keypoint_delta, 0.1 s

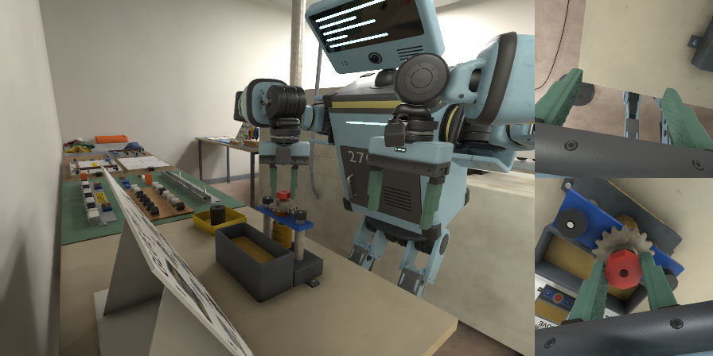R 41 188 619, 1 100 0, 99 -1 -11, 34. L 222 161 433, -2 100 0, -60 -1 80, 80. Base. Camera 369, 0 24 97, 100 -2 0

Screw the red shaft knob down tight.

R499500501513500503489500496 L500500500 B500500500
